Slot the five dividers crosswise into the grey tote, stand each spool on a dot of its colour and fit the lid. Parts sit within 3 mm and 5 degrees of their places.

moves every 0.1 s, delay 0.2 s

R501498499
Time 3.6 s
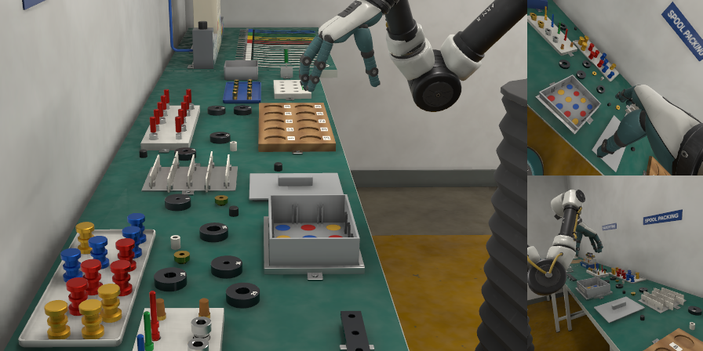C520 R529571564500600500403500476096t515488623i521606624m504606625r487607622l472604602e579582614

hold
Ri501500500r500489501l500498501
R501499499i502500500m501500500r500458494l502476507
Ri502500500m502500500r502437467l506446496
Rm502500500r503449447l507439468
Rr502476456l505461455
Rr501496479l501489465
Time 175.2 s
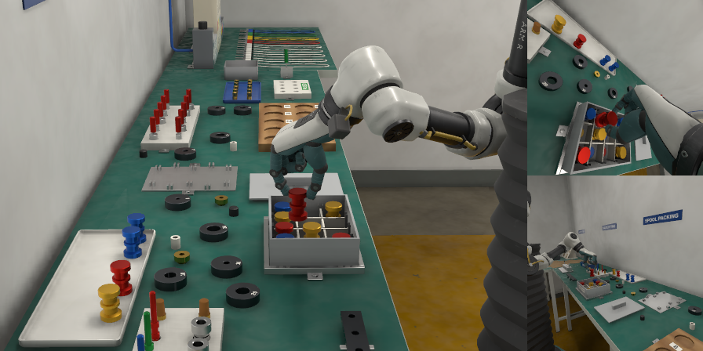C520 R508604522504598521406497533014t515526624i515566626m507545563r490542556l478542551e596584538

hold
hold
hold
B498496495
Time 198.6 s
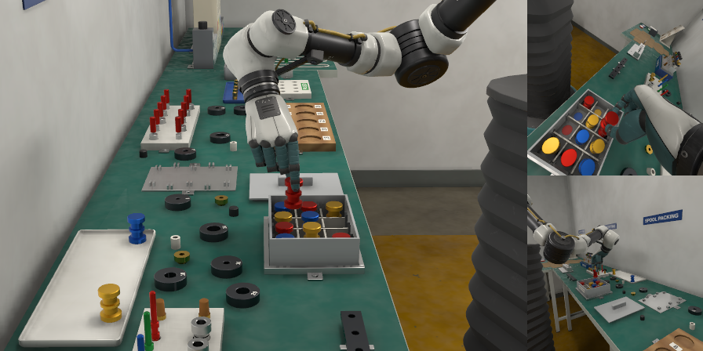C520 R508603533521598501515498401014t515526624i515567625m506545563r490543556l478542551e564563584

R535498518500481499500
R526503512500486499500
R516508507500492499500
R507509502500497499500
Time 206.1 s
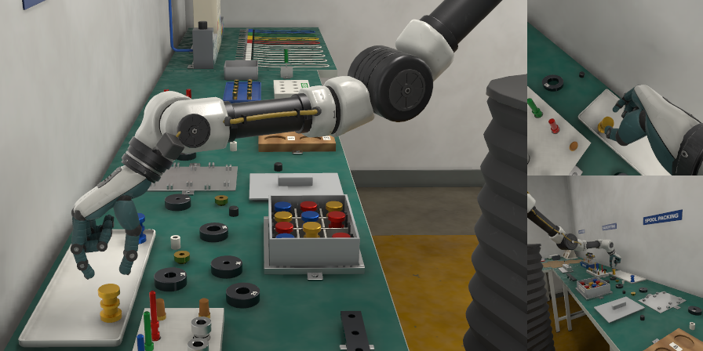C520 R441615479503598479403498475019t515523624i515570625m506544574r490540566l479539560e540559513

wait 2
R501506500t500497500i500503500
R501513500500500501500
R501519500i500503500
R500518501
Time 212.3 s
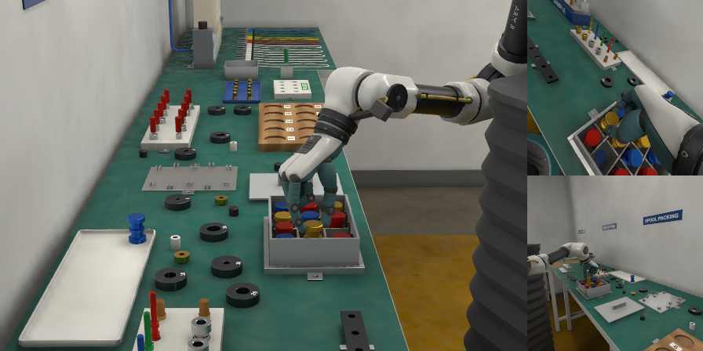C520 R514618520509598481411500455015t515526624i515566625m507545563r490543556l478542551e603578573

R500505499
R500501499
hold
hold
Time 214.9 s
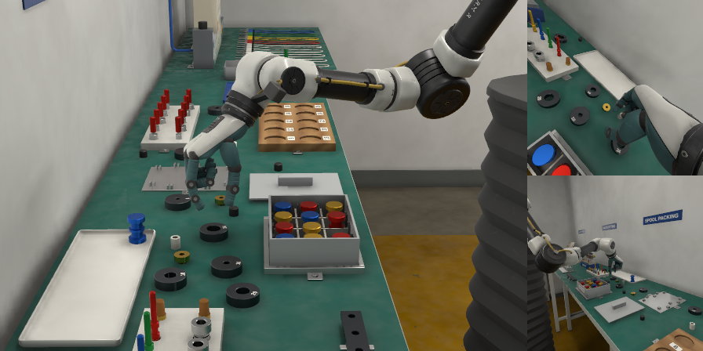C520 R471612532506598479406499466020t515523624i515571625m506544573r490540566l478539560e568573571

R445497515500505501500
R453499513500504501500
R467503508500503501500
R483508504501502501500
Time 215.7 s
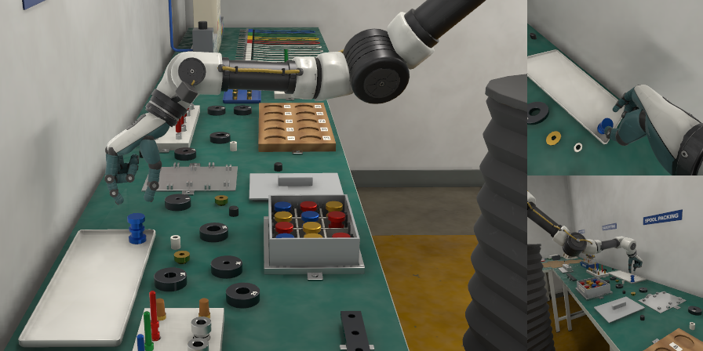C520 R440614541503598479403498475020t515523624i515571625m506543574r490540566l478539560e542562555

hold
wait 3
R503497501
hold
hold
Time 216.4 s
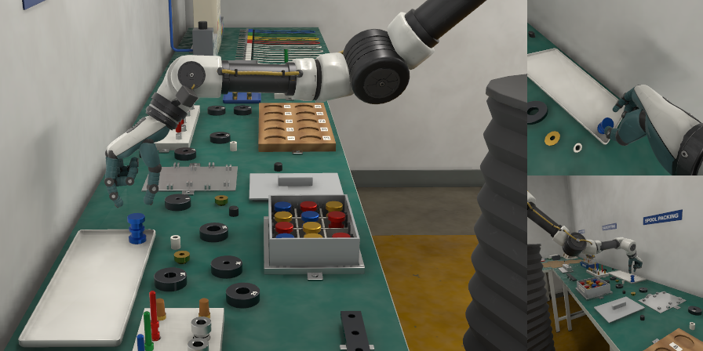C520 R440615541503598479403497475020t515523624i515571625m506543574r490540566l478539560e542562554

hold
R502505500t500497500i500503500
R502513500
R502519500
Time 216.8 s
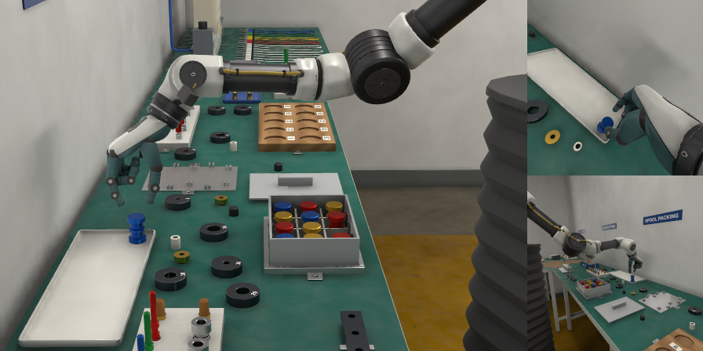C520 R440615542503598479403497475020t515523624i515571625m506543574r490540566l478539560e542562555

R501518501500501501500
R502511501
R502505500
hold
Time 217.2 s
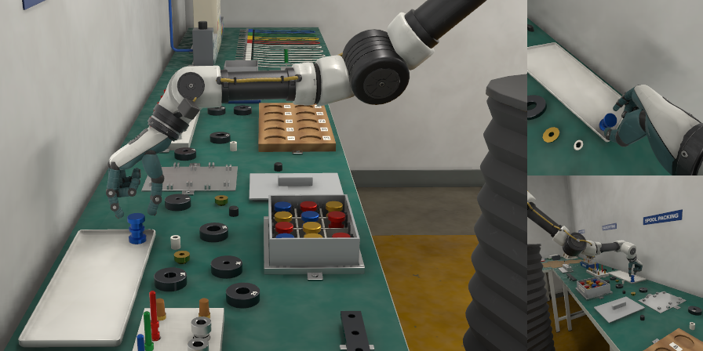C520 R440621542502598479403497475024t514520624i515574625m506544574r490540566l478539560e541562553

hold
hold
Rt501506500i500495500
hold
Ri500495500
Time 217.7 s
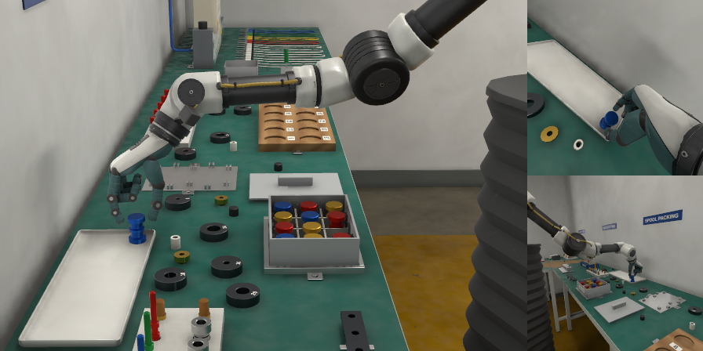C520 R440623542502598479403497476024t514520624i515574625m506544574r490540566l478539560e541562553

Rt500505500i500495500
Ri500495500
Rt499500500i500499500
Rt500504499i500496499m500500499l501500499
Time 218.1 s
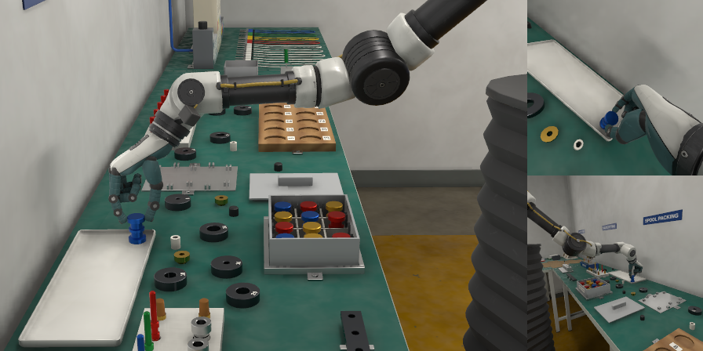C520 R440623542502598479403497476015t515526625i515568626m506544574r490540566l478539560e541562553

Rt501508498i501491498m500500497r500500497l501501498
Rt501512497i501489497l501500497
Rt501511497m500500497r500500497l501500497
R502492500t501512497i502488497m500500497r500500497l501500497
R502483500m500500497r500500497
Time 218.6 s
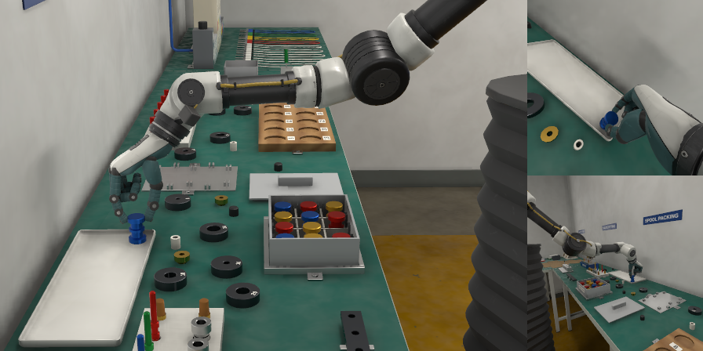C520 R440623542502598479403497476014t515527624i515567625m506544572r490540564l479539558e541562553

R506474499500497500500m500500497r500500497l500500498
R513468498500492500500m500500497r500500497l500500498
R523471497500487500500
R530479496500482500500m500500497r500501498l500501498
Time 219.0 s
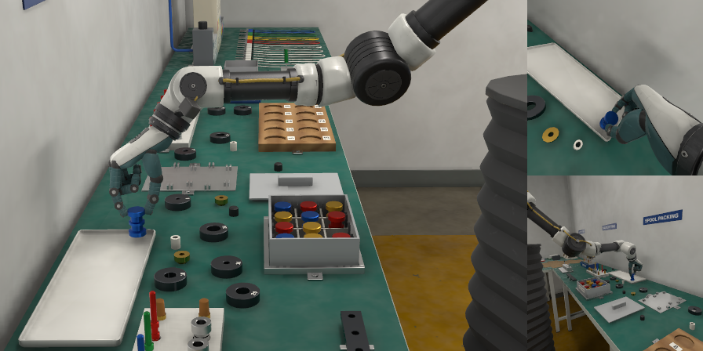C520 R441618542502598479403497475013t515527624i516567625m506544569r490540560l479539555e543563555

R535488495500479500500
R536491494500478500500m500500497r500501498
R537493494499478499500
R536492494499478499500m500501498r499501499l500501499
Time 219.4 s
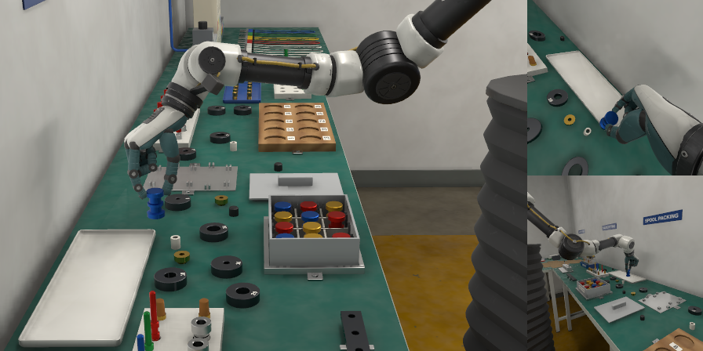C520 R450610541506598481410497456013t515527624i516567625m506544565r490540558l479540552e549564564

R536492495499478500500
R536492495500478500500
R536492495500478500500r500502499l500501499
R536492494500478499500
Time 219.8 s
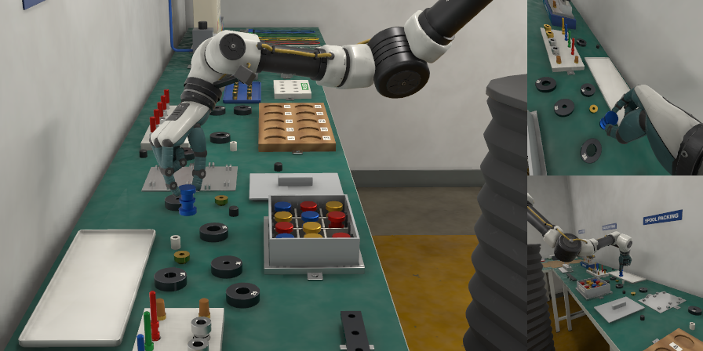C520 R464608539511598483426497432014t515527624i516567625m506545563r490541557l478541551e554564573

R536492494499478499500
R536492494499478499500
R535493495500479500500
R536494494500478500500
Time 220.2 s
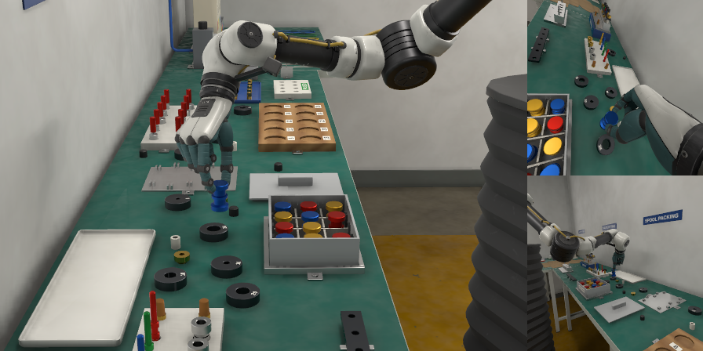C520 R477606537516598487448497414014t515527624i516567625m506545562r490543556l478542551e558562580

R536494494500479500500
R537495494500478499500
R536496495500478499500
R536496494500478499500
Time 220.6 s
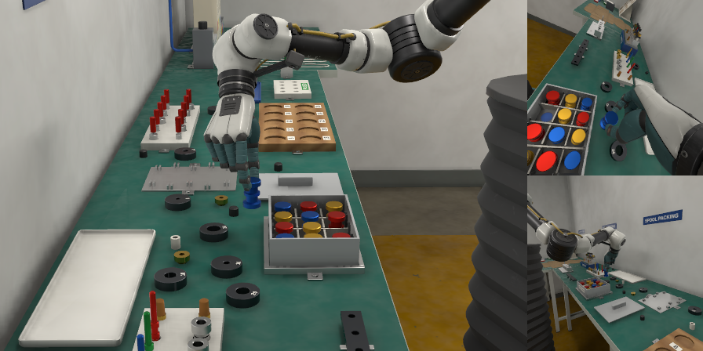C520 R491604535518598492474497403014t515527624i516567625m506545562r490543556l478542551e562560585

R536496494500479499500
R536496494500479499500
R536497494500478500500
R536497494500478500500
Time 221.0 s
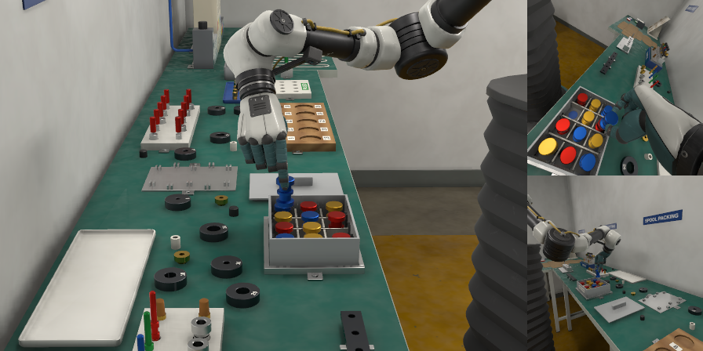C520 R504603534520598498502497400014t515527624i516567625m506545562r490543556l478542551e565560587

R535497494500479499500
R532497494500481499500
R526500495500484499500
R518506497500490500500
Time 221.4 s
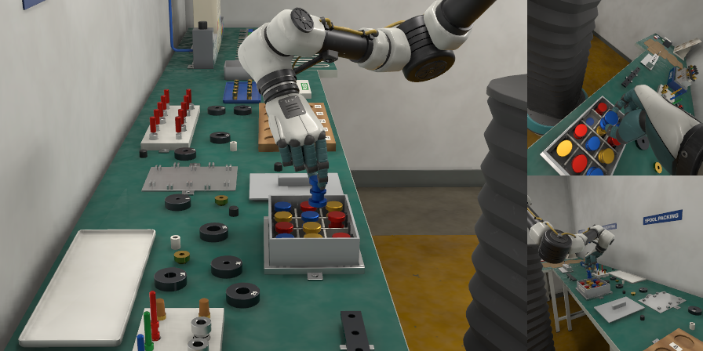C520 R517603532520598503530497405014t515527624i516567625m506545562r490543556l478542551e568561588

R510509498500495500500
R504508499500498500500t502512497i501489497
R501505498
hold
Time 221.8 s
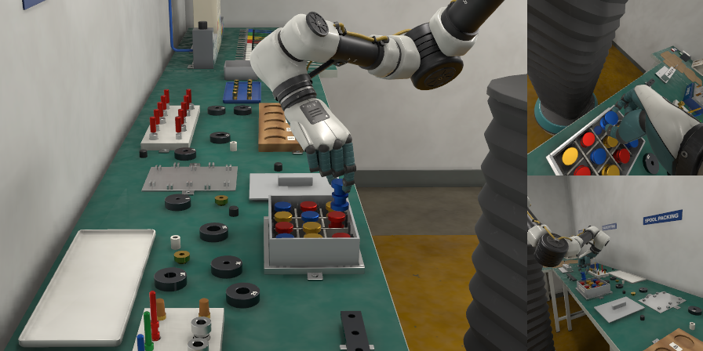C520 R525604531519598506544497410014t515527624i516567625m506545562r490543556l478542551e571565586

hold
hold
hold
hold
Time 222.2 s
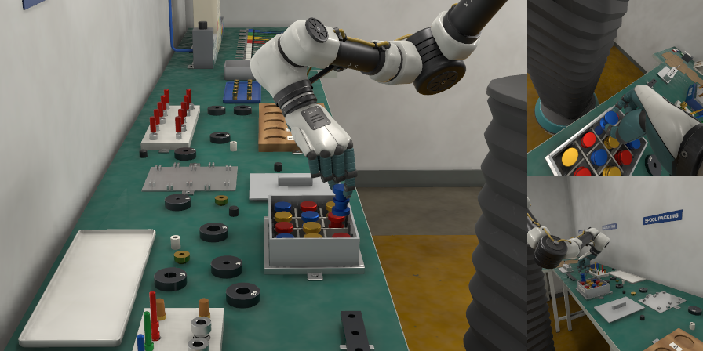C520 R525606531520598506545497411014t516527624i515567625m506545562r490543556l478542551e572566584

R500499499
R499499499
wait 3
R500505498500497499500
R500512498500495499500
R500522498
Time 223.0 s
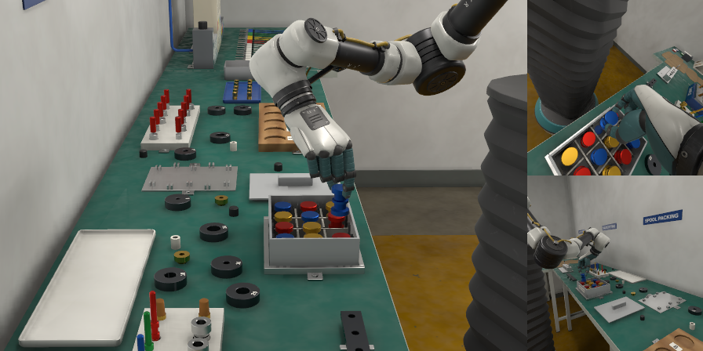C520 R525606531520598506545497411014t516527624i515567625m506545562r490543556l478542551e571566584

R500527499500498500500
R501530499
R501528499
R501521499
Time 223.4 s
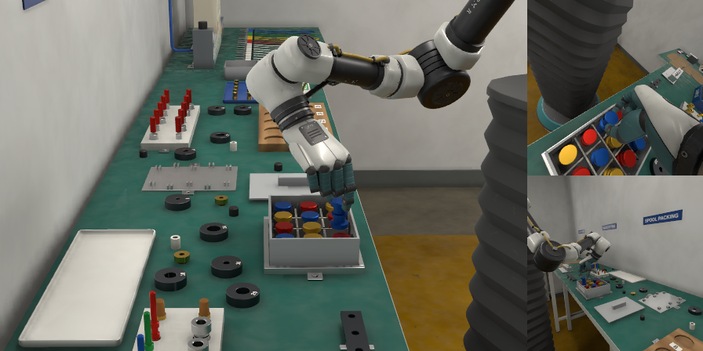C520 R525614531520598507549496413014t516527624i515567625m506545562r490543556l478542551e572571577

R500512499
R500504499
R500501499
hold
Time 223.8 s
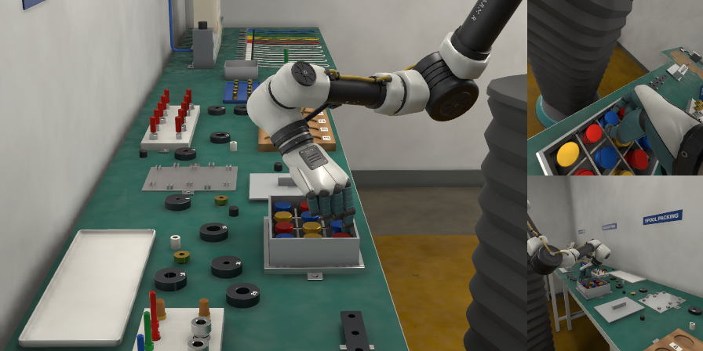C520 R525622531520598507549496413014t516527624i515567625m506545562r490543556l478542551e574575572

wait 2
Rt500506499i501494499
Rt500501500i500499500
Rt500498500i500502500
Rt500497500i500503500
hold
Rt500499500i500501500
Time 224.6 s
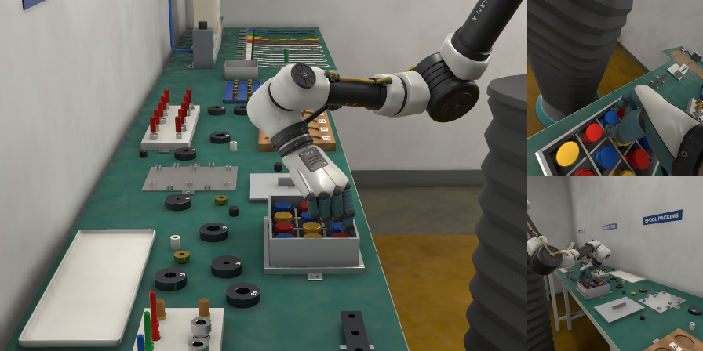C520 R525623531520598507549496413017t516525624i515569626m506545562r490543556l478542551e574575571

R501495499t500499500m500499504r500498504l500498503
R501488499m500499506r500499504
R500480500t499499500m500500506r500498507l501498506
R500473500m500500506l501500504
R500473500m500500502r500500504l501500502
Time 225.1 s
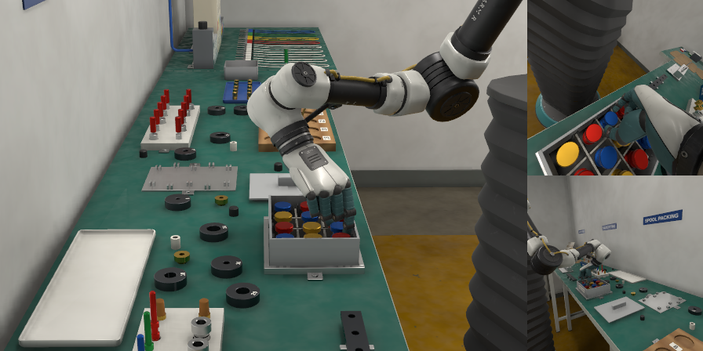C520 R525622531520598507549496413019t516524624i515570625m506544566r490542559l478540553e574575572

R501478499m500500502r500500502l500500502
R501486499m500500502r500500502
R500491499
R500494499m500500502r500500502l500500501
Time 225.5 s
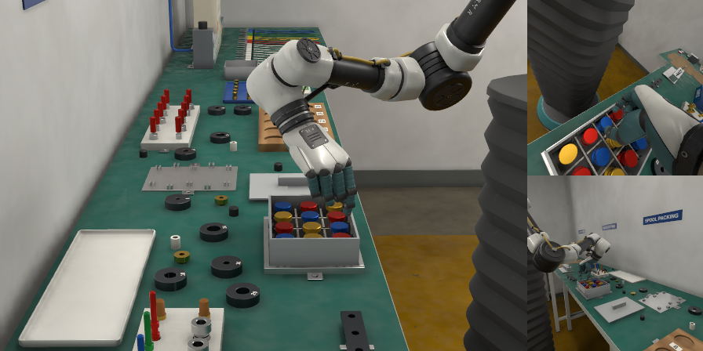C520 R525613531520598507549496413019t515523624i515570626m506544570r490541564l479540557e572571577

Rm500500502
Rl501500501
hold
hold
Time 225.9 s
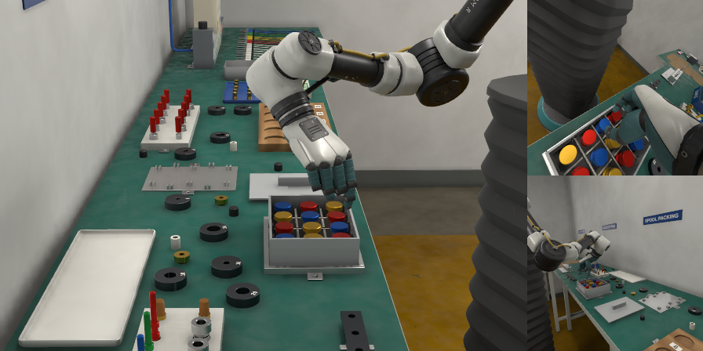C520 R525610531520598507549496413019t515523624i515570626m506544573r490541566l478540558e572570579

Rt504502500i500503500m500500502
Rt527514498i500522499m499500514r500499504l500500501
Rt547534486i501549490m497529546r498509534l500499514
Rt547552469i506559479m496581544r494551553l493520540
Rt522561457i509545477m499602515r493595531l481561538
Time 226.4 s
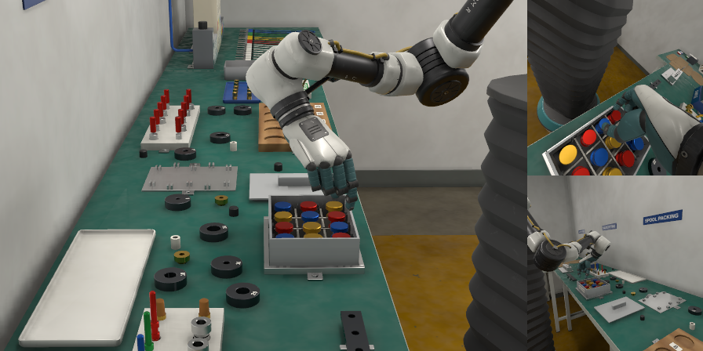C520 R525610531520598507549496413018t532530624i515584626m506543583r490540569l479539560e572570579

Rt496550462i509525482m501577486r495589502l480581510
Rt486530477i506511489r499551482l484561488
Rt491510492i502502499m501507494l496522489
Rt497495505i495479518m499479513r500495503l498504497
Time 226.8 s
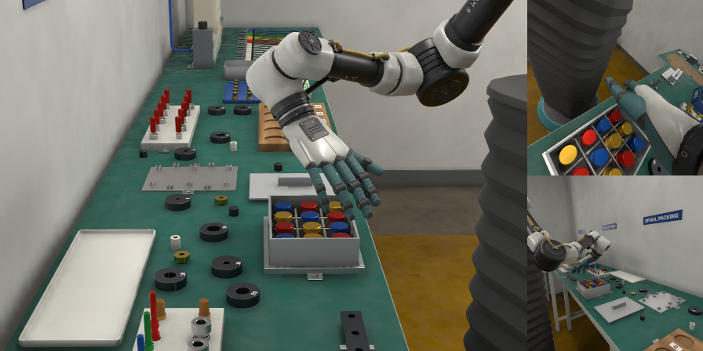C520 R525610531520598507549496413030t565597578i524639601m504644611r483632609l460607598e572570579

Rt494479513i491444529m499431515r502458516l502484510
Rt483465513i492419523m501403482r505414498l512442509
Rt471456502i497431507m503423454r506415461l519424480
Rt472464494m503465454r505448451l516442459
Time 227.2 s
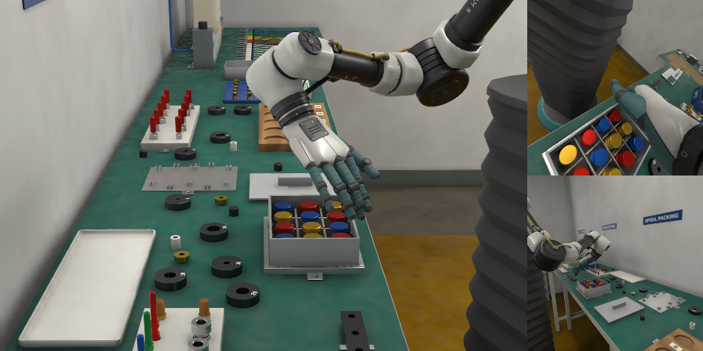C520 R525610531520598507549496413000t555589586i518603625m503600626r484611618l459608597e572570579

Rt481475495l510479462
Rt490488496i500496499m500499493
Rt494497497r500500494l501500495
R497499501500500501500t498499498m500500499r500500495l500500498
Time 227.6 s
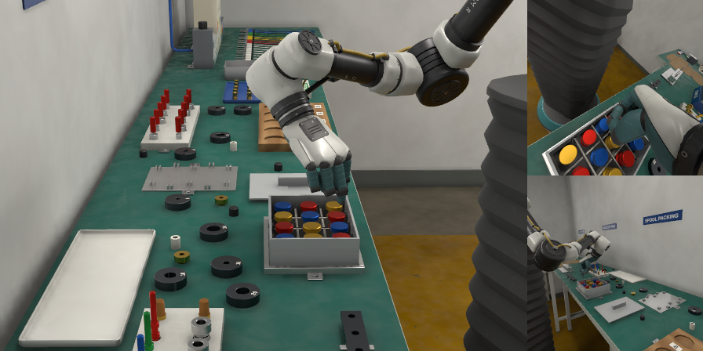C520 R525610531520598507549496413000t526546584i517551625m507543576r490540571l478539562e572570579

R492499505499501502500t499499498
R482499512498502504500t499499498
R471500520498503507500
R463501526497505509500
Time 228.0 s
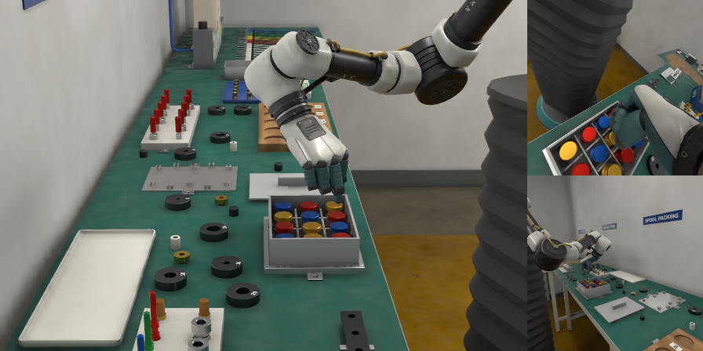C520 R523611532519598506548496412000t522544581i517548625m506543575r490540566l478539560e571569579

R459501528497505511500
R461502526497505510500
R466503522498504509500
R477506516499503506500
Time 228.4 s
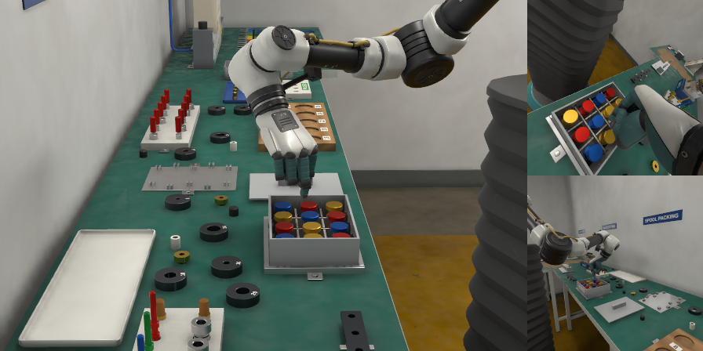C520 R509611542508600502543498410000t521544580i517548625m506543575r490540566l478539560e567563585

R487508509500502504500
R495508503500501502500
R499506500
R500503499
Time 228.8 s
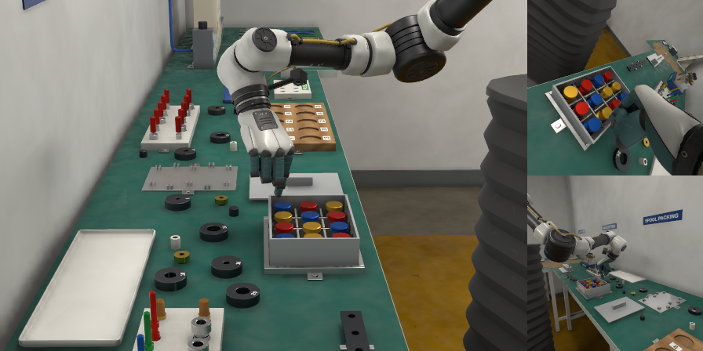C520 R500614547501600500540500408000t521544580i517548625m506543575r490540566l478539560e563561585

R501501499
hold
hold
hold
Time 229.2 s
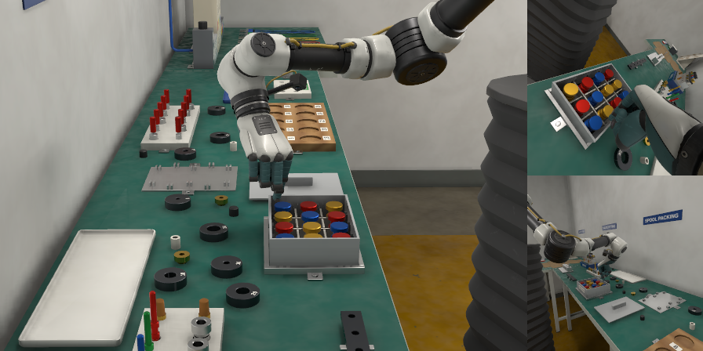C520 R500616547500600500540500408000t521544580i517548625m506543575r490540566l478539560e563562584

R501504500
R501510501
R501513500
R500510500
R500505499
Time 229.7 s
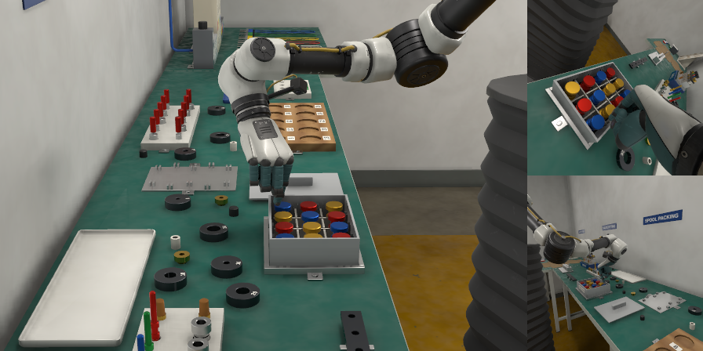C520 R500619548500600500540500408000t521544580i517548625m506543575r490540566l478539560e564563584

hold
R501499499
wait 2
R501498500500500501500
R501498501
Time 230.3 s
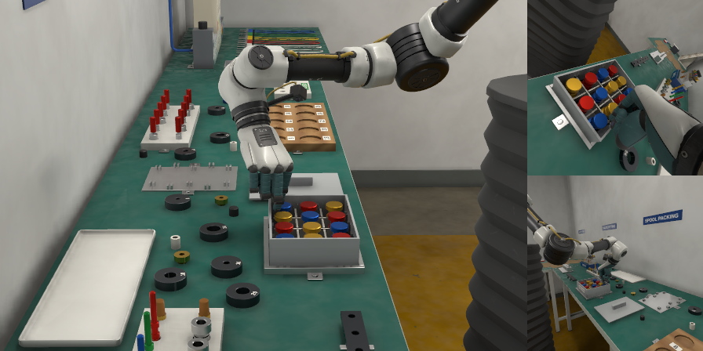C520 R500621548500600500540500408000t521544580i517548625m506543575r490540566l478539560e564564582

R502499502
R502499502
R502499501
hold
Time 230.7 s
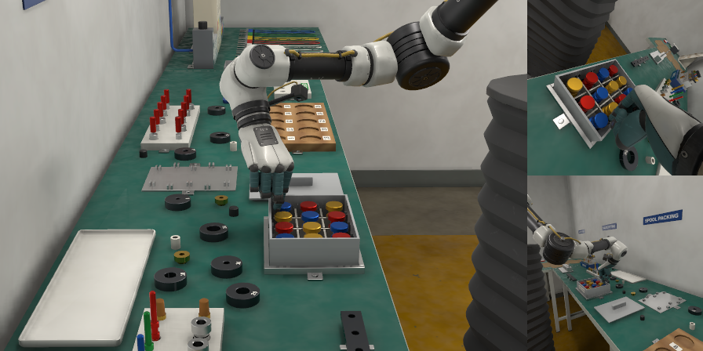C520 R500621548499600500540500408000t521544580i517548625m506543575r490540566l478539560e564564583

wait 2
R501493499
R501488499
R501485499
R501487499
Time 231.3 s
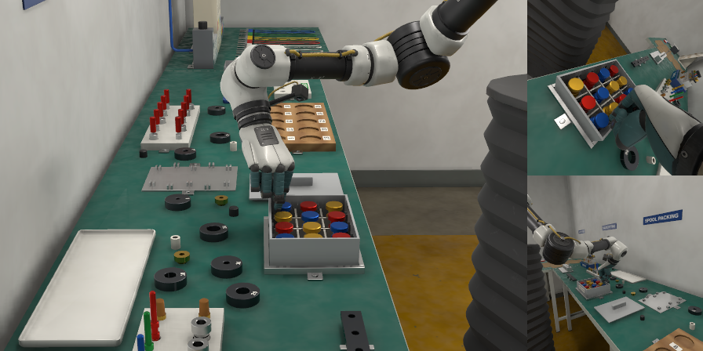C520 R500621549499600500540500408000t521544580i517548625m506543575r490540566l478539560e564563583

R500490499
R500493499
hold
hold
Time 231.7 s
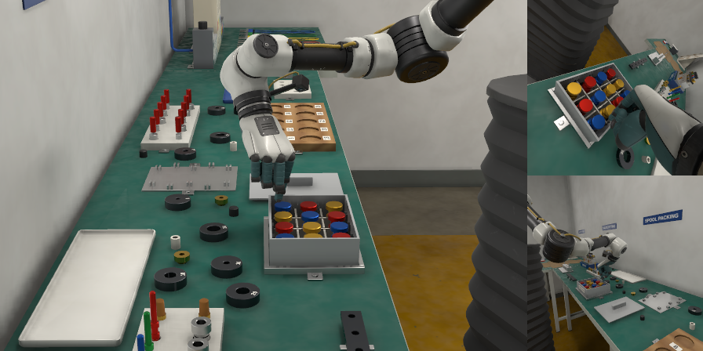C520 R500616549499600500540500408000t521544580i517548625m506543575r490540566l478539560e564561586

hold
R501495500
R501492500
R501490499
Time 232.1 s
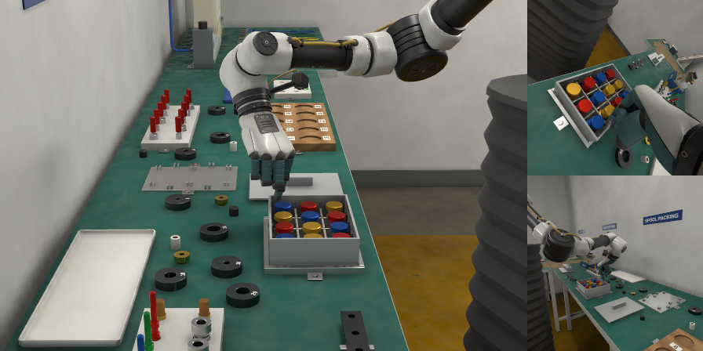C520 R500616549499600500540500408000t521544580i517548625m506543575r490540566l478539560e564561586

R501493499
R500495499
hold
hold
